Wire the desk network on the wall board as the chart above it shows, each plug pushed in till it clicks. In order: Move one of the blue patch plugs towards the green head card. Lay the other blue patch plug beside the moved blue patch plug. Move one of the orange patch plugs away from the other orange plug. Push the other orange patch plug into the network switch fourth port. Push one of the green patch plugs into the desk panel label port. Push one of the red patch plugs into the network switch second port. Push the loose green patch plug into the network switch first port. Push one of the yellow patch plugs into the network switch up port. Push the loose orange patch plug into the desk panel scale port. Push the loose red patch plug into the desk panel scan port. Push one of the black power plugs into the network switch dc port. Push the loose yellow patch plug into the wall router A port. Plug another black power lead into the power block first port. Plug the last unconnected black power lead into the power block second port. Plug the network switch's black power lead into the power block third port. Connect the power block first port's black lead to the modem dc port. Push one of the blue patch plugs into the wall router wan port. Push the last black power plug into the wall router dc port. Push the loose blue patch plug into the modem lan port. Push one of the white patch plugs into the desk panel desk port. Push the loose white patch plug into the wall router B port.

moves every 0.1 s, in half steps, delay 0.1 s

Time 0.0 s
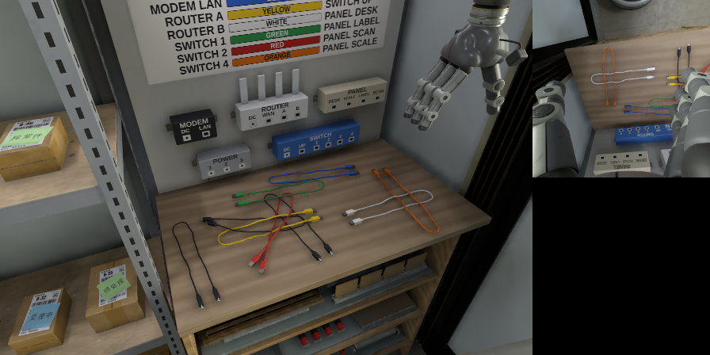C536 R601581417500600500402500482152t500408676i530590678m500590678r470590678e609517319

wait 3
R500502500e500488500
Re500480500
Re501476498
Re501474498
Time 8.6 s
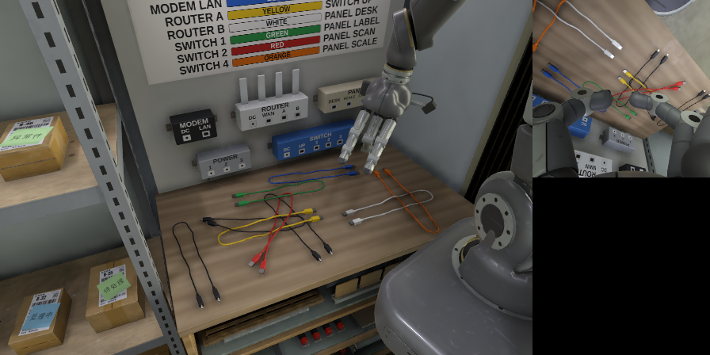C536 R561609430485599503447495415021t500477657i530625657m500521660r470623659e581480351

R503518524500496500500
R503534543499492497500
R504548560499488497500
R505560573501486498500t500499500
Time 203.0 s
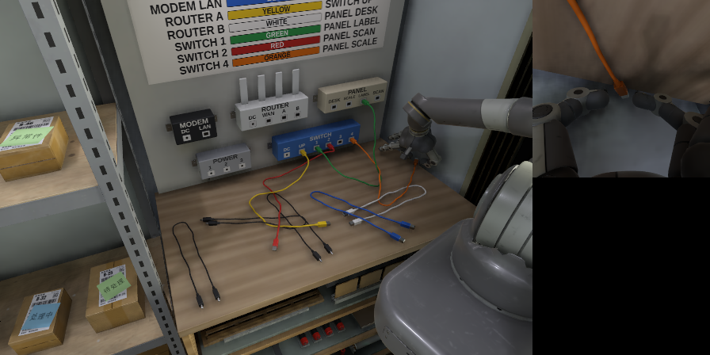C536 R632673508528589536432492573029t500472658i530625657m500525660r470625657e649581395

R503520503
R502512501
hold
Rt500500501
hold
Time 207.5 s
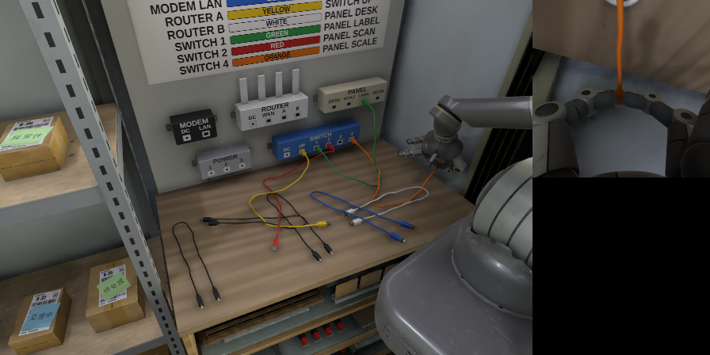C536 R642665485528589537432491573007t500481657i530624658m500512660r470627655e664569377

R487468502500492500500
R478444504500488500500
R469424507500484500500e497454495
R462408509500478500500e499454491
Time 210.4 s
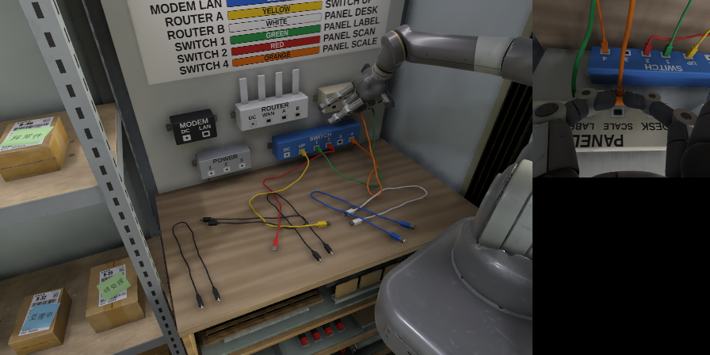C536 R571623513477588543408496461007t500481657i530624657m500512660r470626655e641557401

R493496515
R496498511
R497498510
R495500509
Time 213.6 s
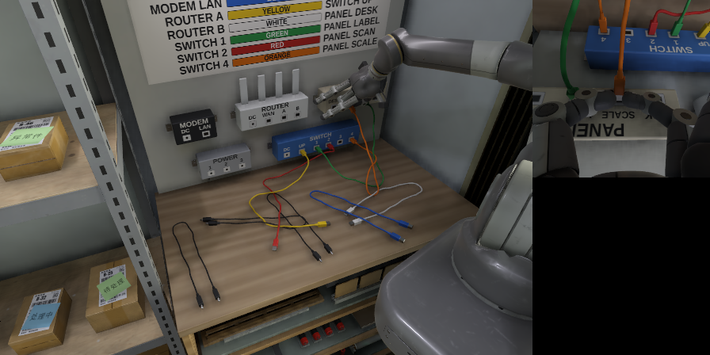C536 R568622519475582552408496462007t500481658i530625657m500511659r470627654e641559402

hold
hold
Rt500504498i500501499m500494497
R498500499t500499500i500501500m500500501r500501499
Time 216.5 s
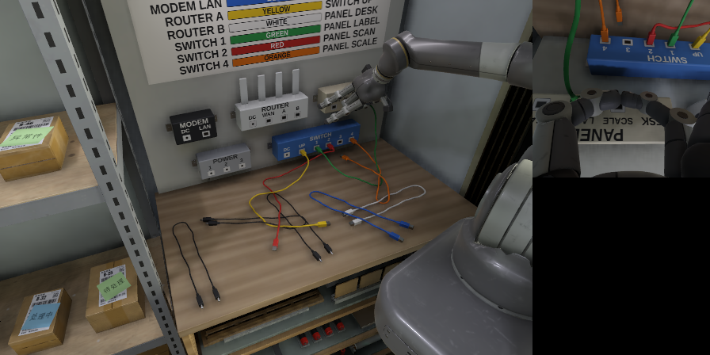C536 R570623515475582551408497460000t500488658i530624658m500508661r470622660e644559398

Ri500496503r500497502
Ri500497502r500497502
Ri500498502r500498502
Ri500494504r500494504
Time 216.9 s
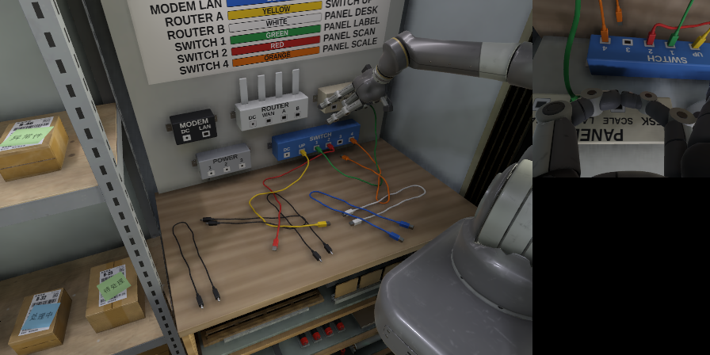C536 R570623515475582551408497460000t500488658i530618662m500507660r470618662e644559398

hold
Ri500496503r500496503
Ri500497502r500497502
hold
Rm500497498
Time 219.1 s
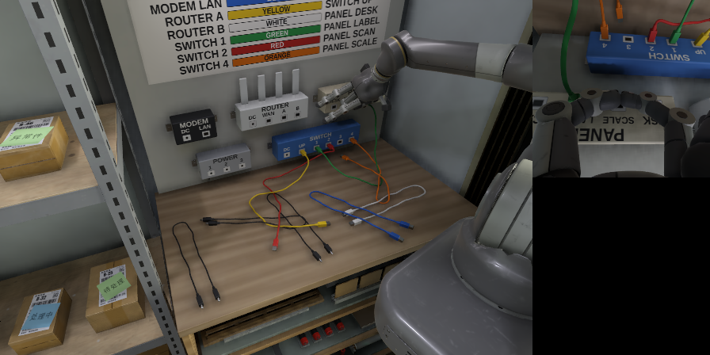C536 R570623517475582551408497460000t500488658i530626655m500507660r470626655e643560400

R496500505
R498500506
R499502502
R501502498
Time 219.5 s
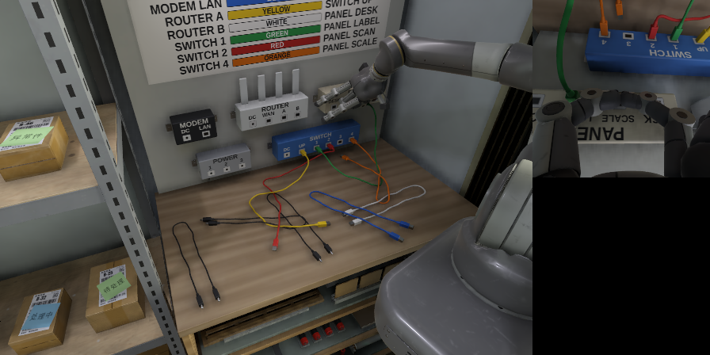C536 R569623518475582551408497460000t500488658i530626655m500507660r470626655e641560401

R505500491
R507498483
R507498485
hold
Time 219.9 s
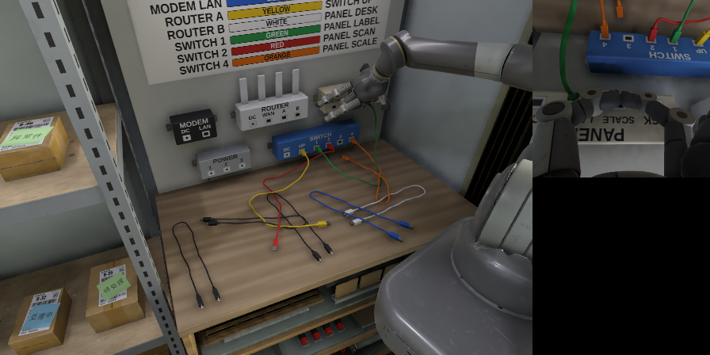C536 R570623517475582551408497460000t500488658i530626655m500507660r470626655e643559400

hold
R497500501
hold
hold
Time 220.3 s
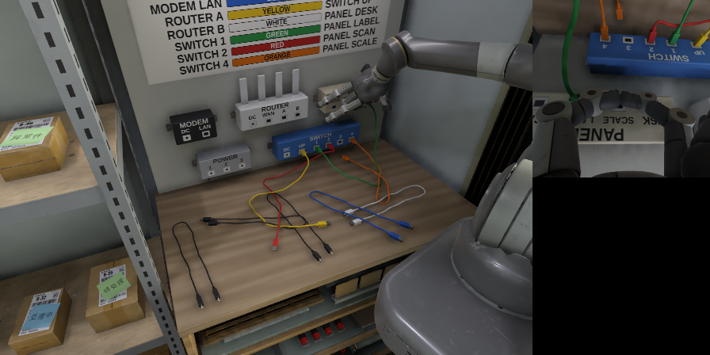C536 R570623516475582551408497460000t500488658i530626655m500507660r470626655e644559399

R503498490t500493500i500499502m500510500r500499502
R505498476t500489501m500514500
R511500459e526498479
R512504447496502499500t500494499e533494468
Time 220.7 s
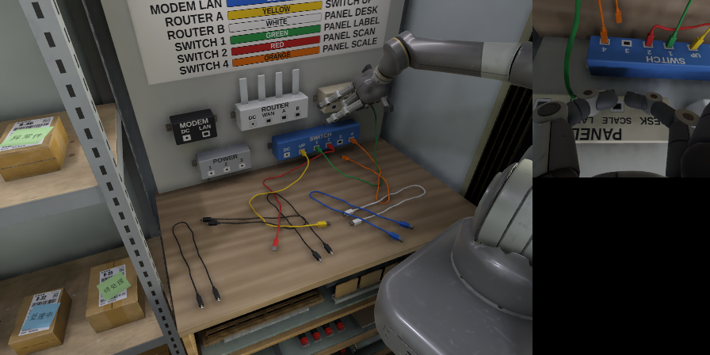C536 R571623512475582552408497460012t500481659i530625656m500517660r470626656e645558398

R515518440490508499500t500497499e525488474
R514534435486510498500e519490479
R511550432482512497500e513494485
R513554433478516495500e507492490
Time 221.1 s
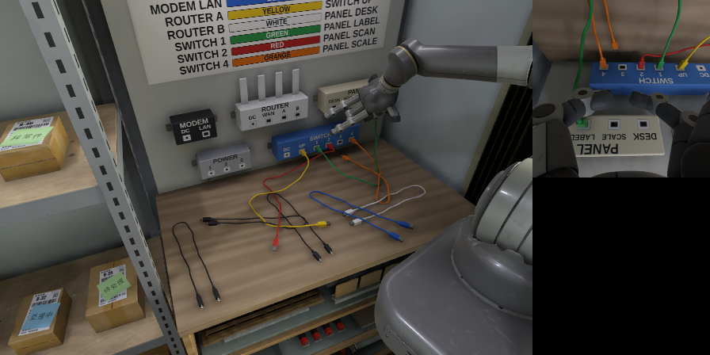C536 R574628498479586547406496466021t500477658i530624658m500521660r470625657e651557392

R513554433478516497500
R511552437480514498500
R509540452484510497500
R506526468488506498500
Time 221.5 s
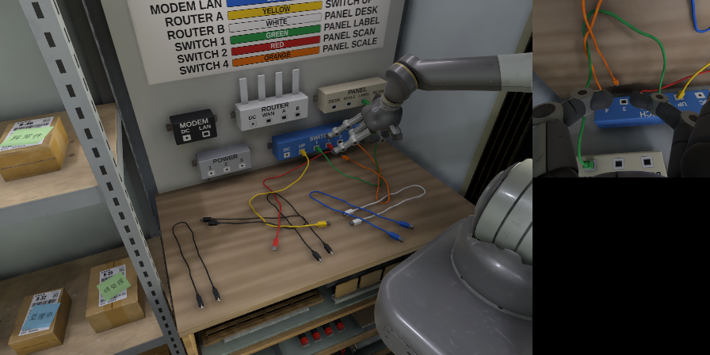C536 R577640484486592536403493478021t500477658i530624658m500521660r470625657e653556389

R501512484
hold
R500500500
hold
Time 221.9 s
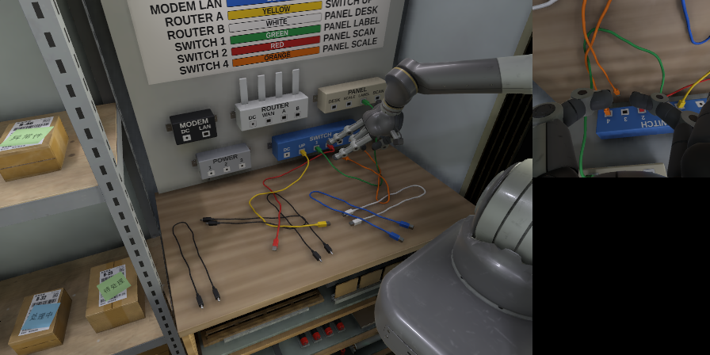C536 R577643481486594533402493480021t500477658i530624658m500521660r470625657e653555389

R502502501498500499500t500502500m500499500
R509512497494500498500m500498500e502508501
R521526492490502499500e501514503
R536544484482502497500e498514506
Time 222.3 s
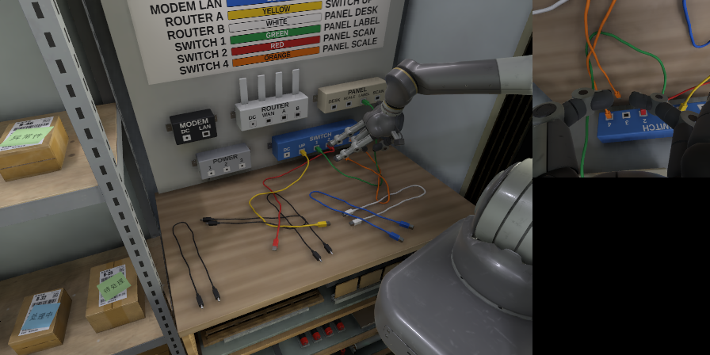C536 R579645480487595530402493480018t500478658i530624658m500520660r470625657e653556389

R548556479476502495500e498516506
R551562478475502494500e495518509
R551562478474502496500e492520512
R539548483480502496500e493514510
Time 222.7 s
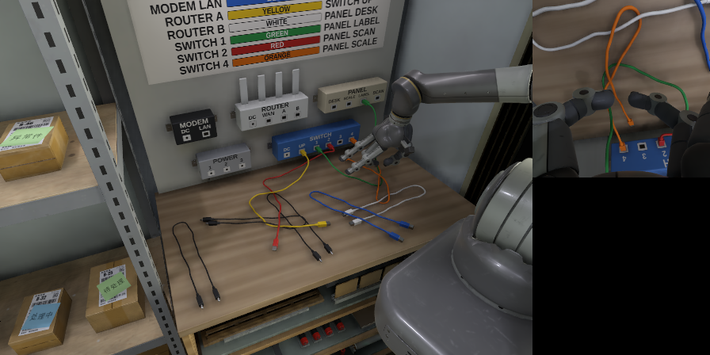C536 R589657475491599513402493483017t500479658i530624658m500519660r470625657e653560391

R526530489487502496500e493508508
R513514493492500498500
hold
R500500500
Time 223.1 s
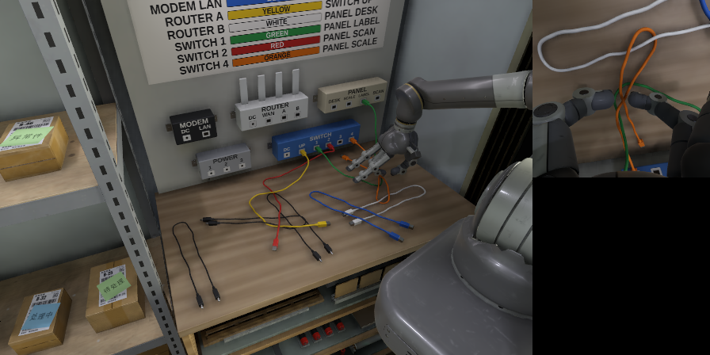C536 R595663473492600504402493484017t500479658i530624658m500519660r470625657e652563392

hold
R499502502
R496506505500496500500
R495514511501492498500
R492524518501486498500
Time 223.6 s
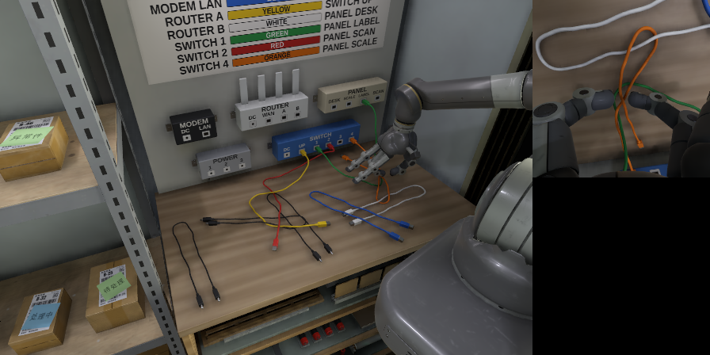C536 R594664474492600504402493482017t500479658i530624658m500519660r470625657e651563393

R490532520501484498500
R493532515501488498500
R495526509
R499518502e499518502
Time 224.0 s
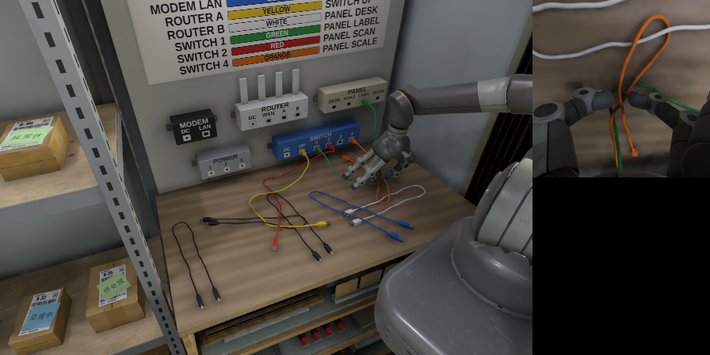C536 R592671477493600503404494472017t500479658i530624658m500519660r470625657e647566397

R500510500
R500504500
hold
hold
hold
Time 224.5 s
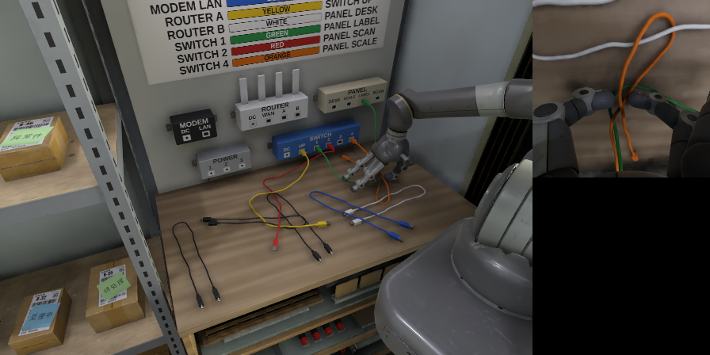C536 R592673478493600503404495473017t500479658i530624658m500519660r470625657e647569398

Rt500504500m500495500
hold
Rt500504500m500495500
Rt500504500m500495500
Rm500495500
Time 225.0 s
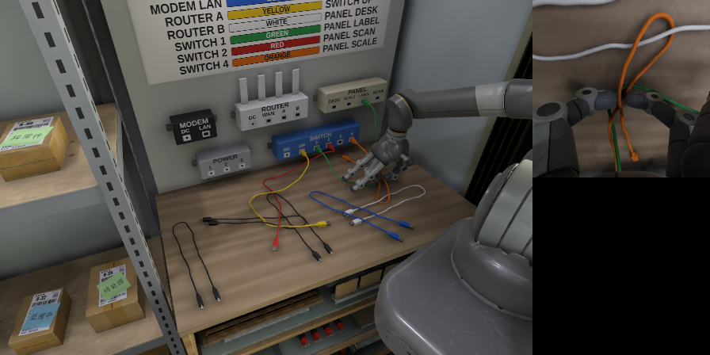C536 R592673478493600503404495473009t500482658i530624658m500514660r470625657e647569398

Rt500504500m500495500
Rt500504500m500495500
Rt500505500m500494500
Rt500505499m500494499
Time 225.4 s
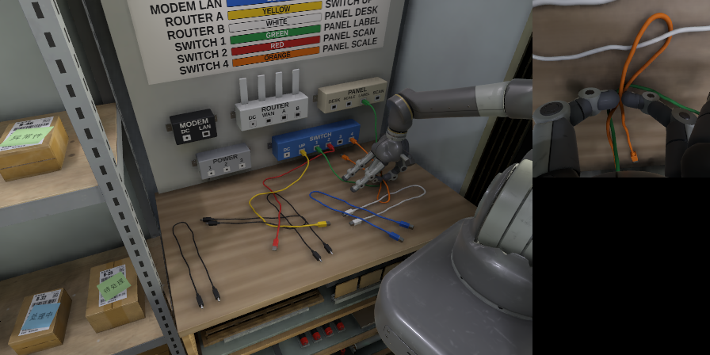C536 R592673478493600503404495473001t500485659i530624658m500510661r470625657e647569398

Rt500501499m500498499
Rt500504497i500499500m500493496r500499501
Rt500507495i500496503m500489493r500495504
Rt500509494i500493506m500486491r500492507
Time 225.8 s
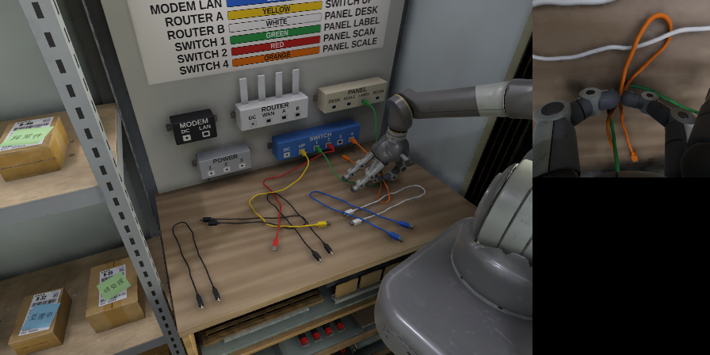C536 R592673478493600503404495473000t500486659i530621660m500509661r470625657e647569398

Ri500493505r500493506
R499496497i500494504r500492506
R500490494i500495504r500492506
R502480486i500492505r500492506
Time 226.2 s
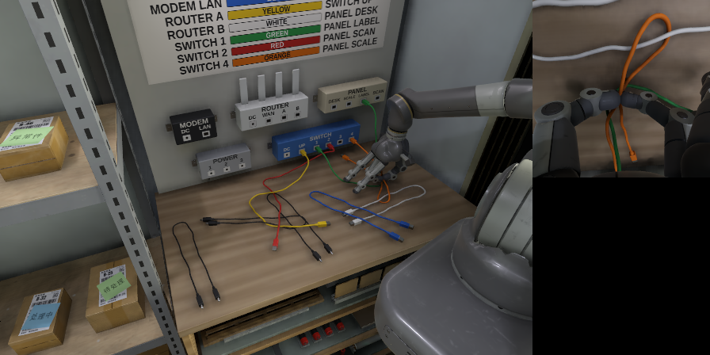C536 R592673477493600503404495472000t500487658i530611668m500508660r470615665e647569398

R503466478i500492505r500492505
R503456470500504500500i500495503r500494504
R502450461500506500500i500495502m500488493r500497502e527466468
R505444458500508500500i500496502r500496502e527468467
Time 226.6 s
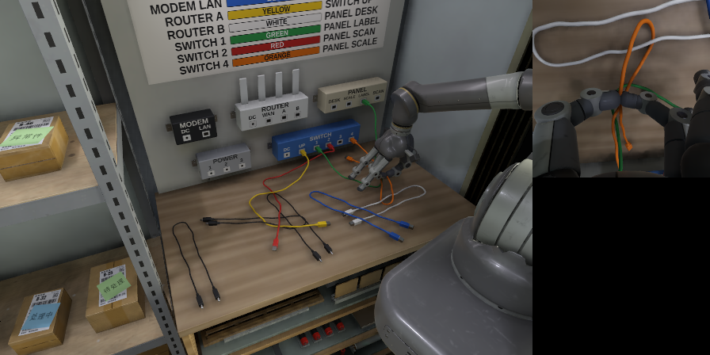C536 R593665472494600504403495474000t500487658i530604672m500507660r470607671e650563394

R505442456498510499500i500496502r500497501
R505442458497514501500i500495502r500498501
R508442463499520502500r500496502
R511440464500526500500i500496501r500495503e518462464
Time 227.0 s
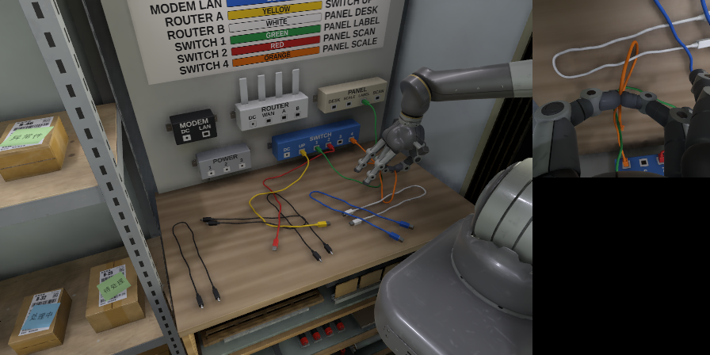C536 R594652462494600505401495484000t500487658i530598675m500507660r470604672e656554386

R513440466498528499500i500497501r500496502e518466462
R511448472497524501500r500497501e511470470
R508462480497518501500e507478479
R504478489498512499500r500498501
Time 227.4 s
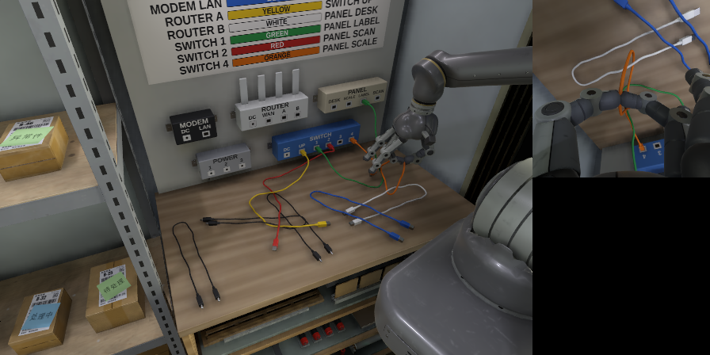C536 R597639455495600506400494503000t500487658i530595676m500507660r470598675e660546377

Rr500497501
hold
hold
hold
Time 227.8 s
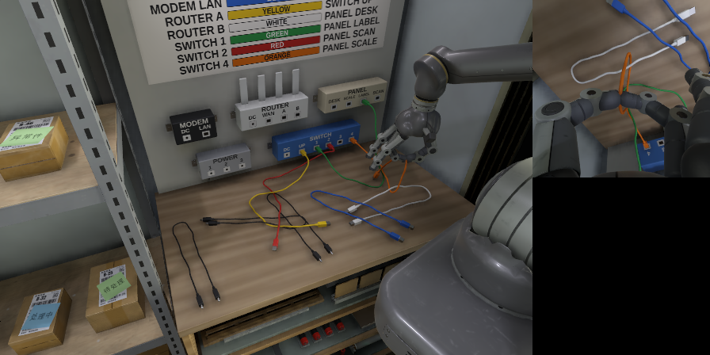C536 R597638454495600506400495507000t500487658i530594676m500507660r470595676e660544376

hold
R500492500500502500500
R503480499500506500500
R505464497500512500500
R505454497500518500500
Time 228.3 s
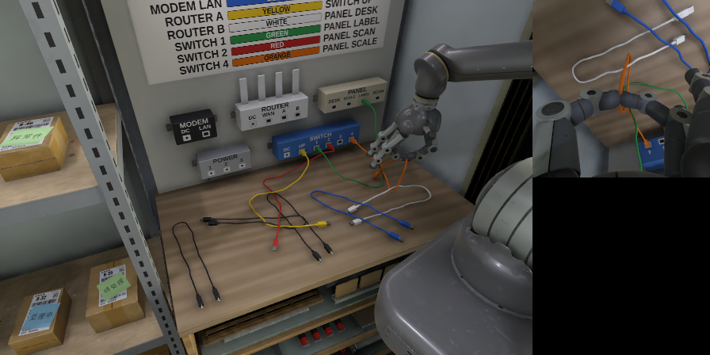C536 R597636454495600506401495509000t500487658i530594676m500507660r470595676e660543375

R508454500500524500500e500482487
R510462503500528500500
R510474507500534500500
R507484511500538500500
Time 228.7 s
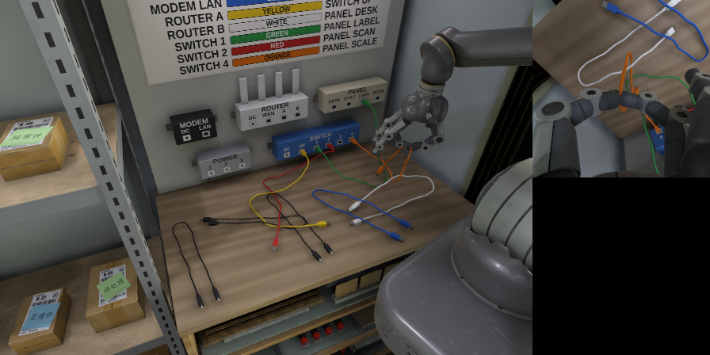C536 R599626455496600507404495527000t500487658i530594676m500507660r470595676e660538372

R507494513497540501500e498502506
R510496514498542499500e498504508
R512496514500544500500
R510498514500544500500
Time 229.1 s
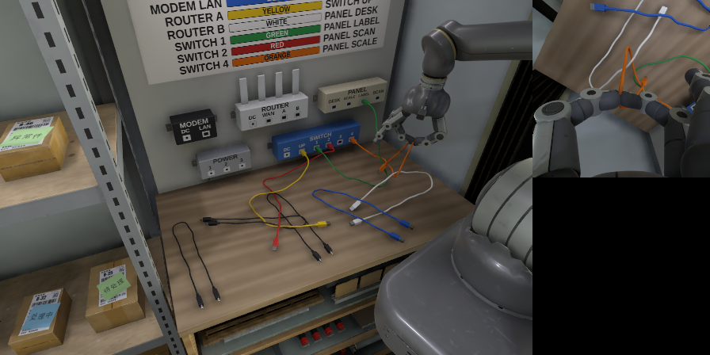C536 R601624457498600507417495555000t500487658i530594676m500507660r470595676e659538374

R510498516500542500500
R509500518501540498500e497506510
R507510517501536498500e498514514
R505522518500530500500e495516517
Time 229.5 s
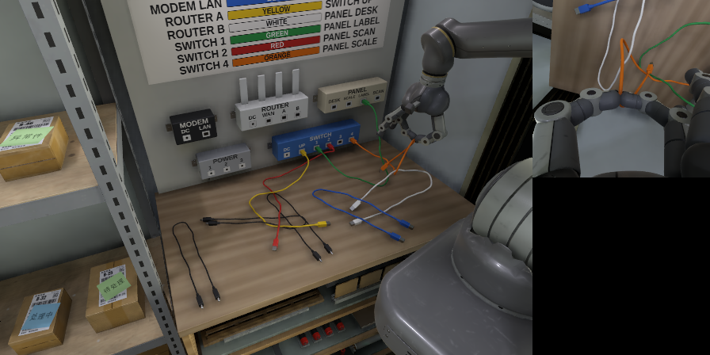C536 R604624461501600507440495580000t500487658i530594676m500507660r470595676e658538376

R504532522502524501500
R502536521502518501500
R501528517500512500500
R503518511500508500500
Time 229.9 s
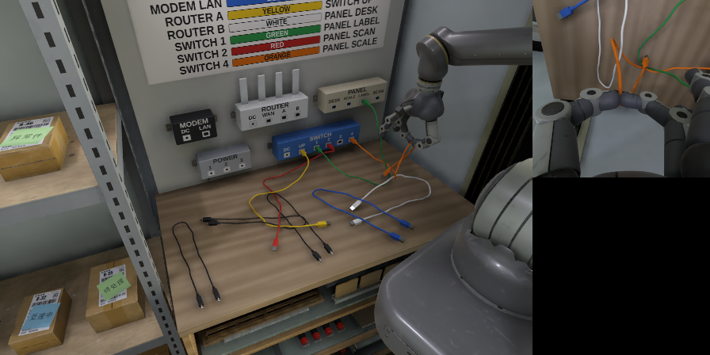C536 R604630465502600507457495590000t500487658i530594676m500507660r470595676e656542380

hold
R500502500
hold
hold
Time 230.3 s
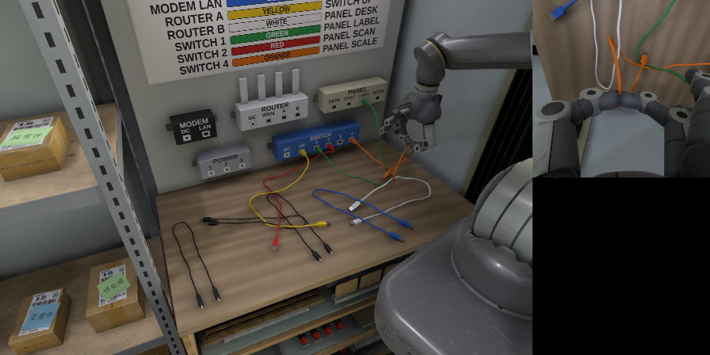C536 R605633467502600507460495591000t500487658i530594676m500507660r470595676e656543381

hold
hold
hold
hold
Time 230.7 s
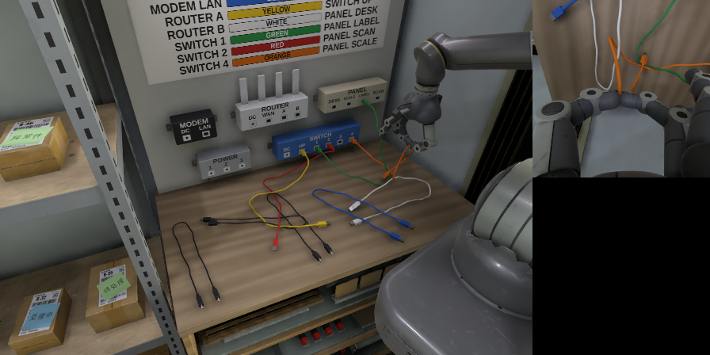C536 R605633467502600507460495591000t500487658i530594676m500507660r470595676e656544381

hold
hold
hold
hold
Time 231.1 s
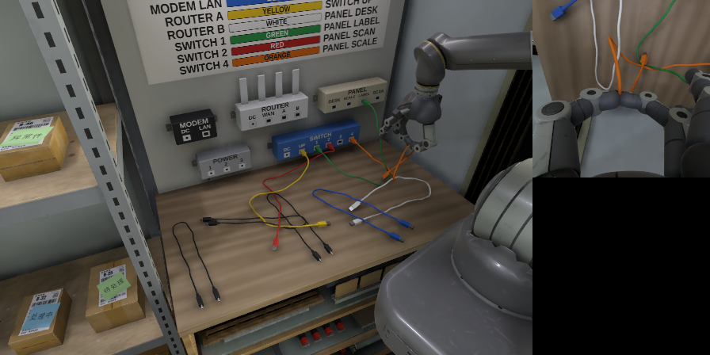C536 R605633467502600507460495591000t500487658i530594676m500507660r470595676e656544381

hold
hold
hold
R499490502500502500500
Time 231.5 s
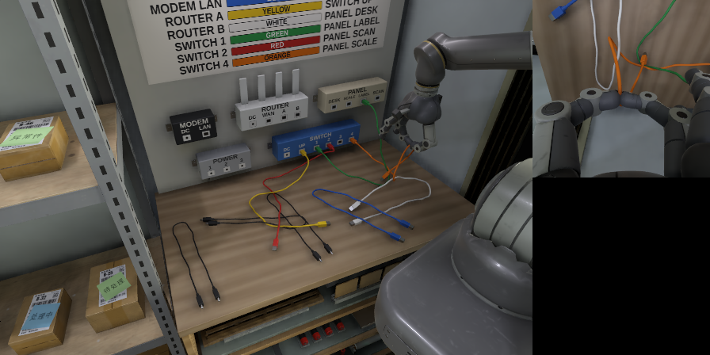C536 R605633467502600507460495591000t500487658i530594676m500507660r470595676e656544381

R499480504
R500468508
R500458513e491482503
R502454515e491482503
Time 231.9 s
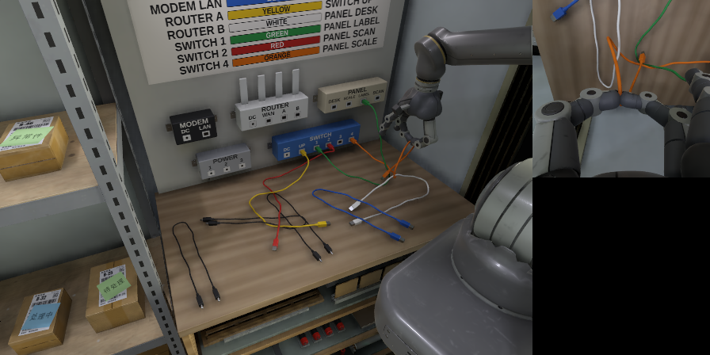C536 R605629468502600507460495592000t500487658i530594676m500507660r470595676e655541381

R508458515501502498500e491484501
R522468515501504498500e494486498
R535480515500504500500e499492496
R547490517500506500500e504498495
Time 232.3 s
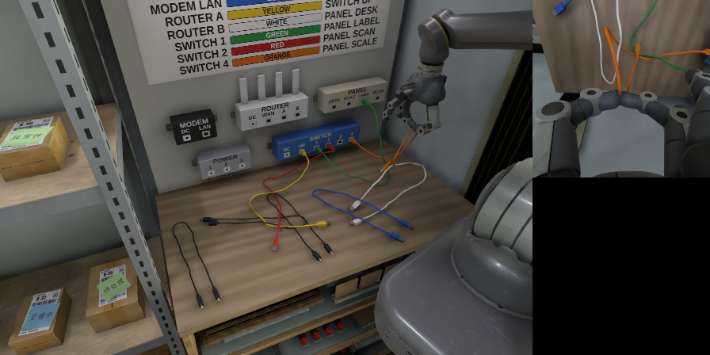C536 R607620471503600507462495592000t500487658i530594676m500507660r470595676e653538381

R552496516500506500500e506504495
R550500516500506500500
R545506512
R533514508501504498500
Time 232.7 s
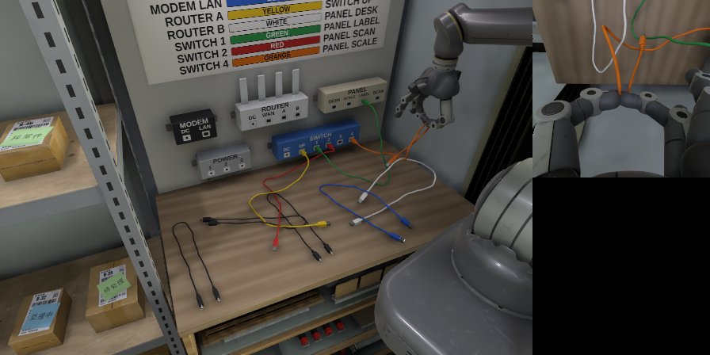C536 R618619475503600507466495594000t500487658i530594676m500507660r470595676e654538380

R520520504
R510516501
R504512499
R502506501
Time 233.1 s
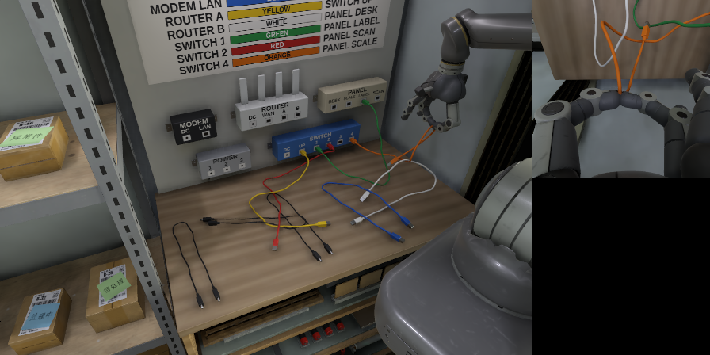C536 R623622476504600507467495594000t500487658i530594676m500507660r470595676e655540380

R500502500
hold
hold
hold
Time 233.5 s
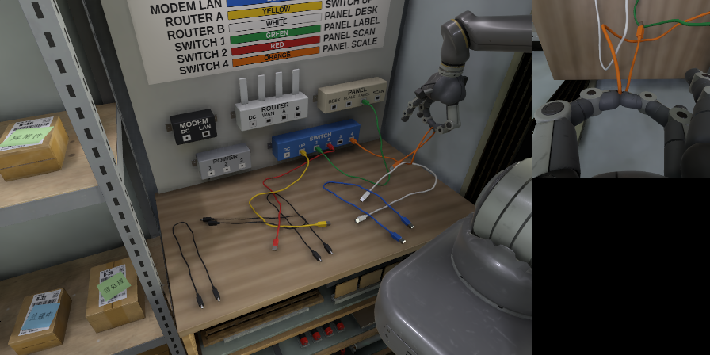C536 R623623476504600507467495594000t500487658i530594676m500507660r470595676e655540380

hold
hold
hold
hold
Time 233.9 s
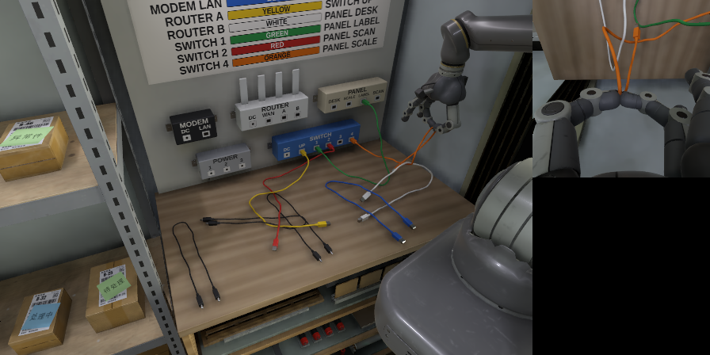C536 R623623476504600507467495594000t500487658i530594676m500507660r470595676e655540380

hold
hold
hold
hold
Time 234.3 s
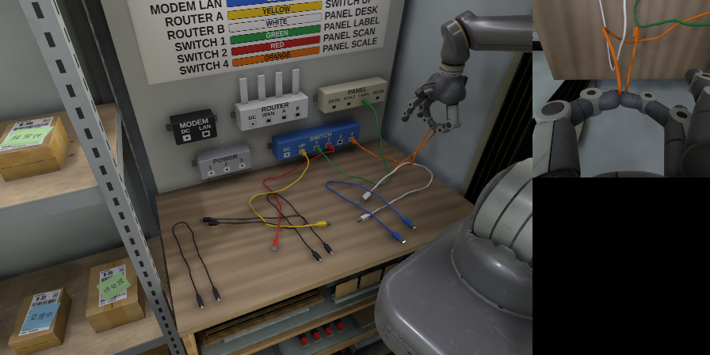C536 R623623476504600507467495594000t500487658i530594676m500507660r470595676e655540380

hold
hold
hold
R494500500499490502500
R487498500499476502500
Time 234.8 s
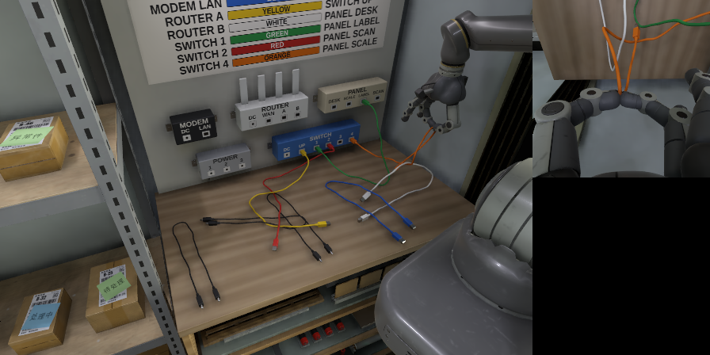C536 R623623476504600507467495594000t500487658i530594676m500507660r470595676e655540380

R479498500500460500500e502506501
R473496498500446500500
R471498497500440500500
R469496499500438500500
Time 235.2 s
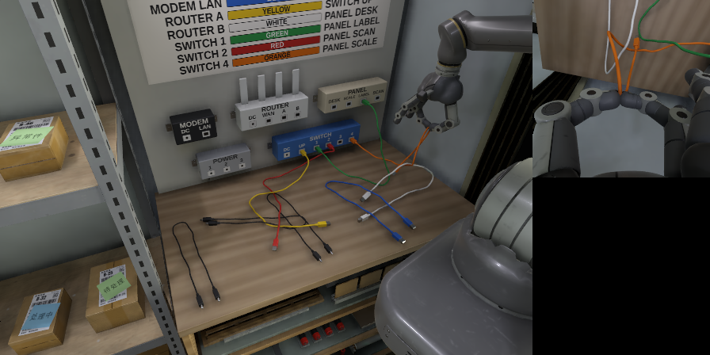C536 R619623476501600507441495581000t500487658i530594676m500507660r470595676e655540380

R469496499500438500500e496502505
R469498499500438500500e498508508
R466498502500438500500
R463498505499440502500
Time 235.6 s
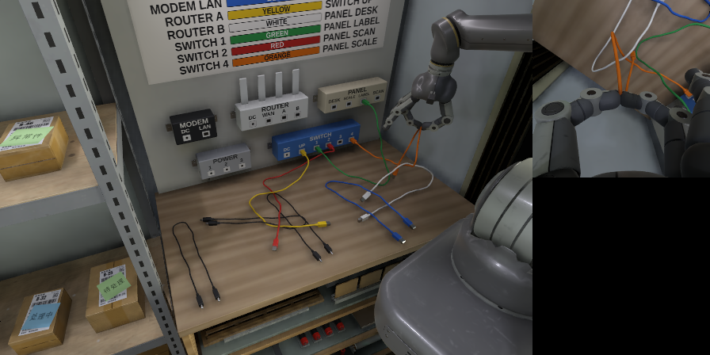C536 R612622476498600507410495543000t500487658i530594676m500507660r470595676e654540382

R460500506500440500500
R458500506502438501500e486504519
R456498505502438501500e485508521
R458498506500438500500e480504523
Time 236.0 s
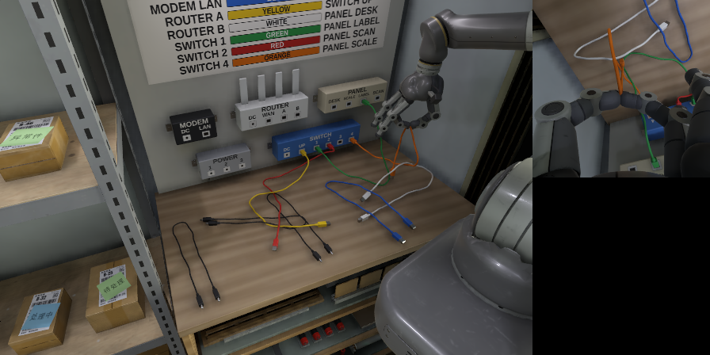C536 R603622477494600505400494496000t500487658i530594676m500507660r470595676e651540386

R458500508500438500500e477504526
R457502510500440500500e475504526
R453504510500440500500e470502528
R452504514500440500500e467504532
